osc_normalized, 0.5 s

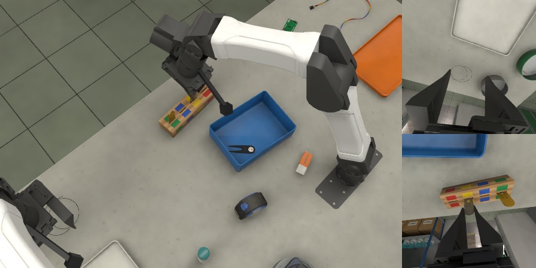R 466 -156 81, 27 2 -96, -4 100 0, 21. L 398 297 134, 2 -4 -100, -6 100 -4, 75. Camera 123 165 922, 28 -28 -92, -71 -71 0

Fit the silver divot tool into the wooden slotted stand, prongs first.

[0.003, 0.004, -0.026, 0.003, 0.007, -0.006, 0.04, 0.000, 0.000, 0.000, 0.000, 0.000, 0.000, -1.00]
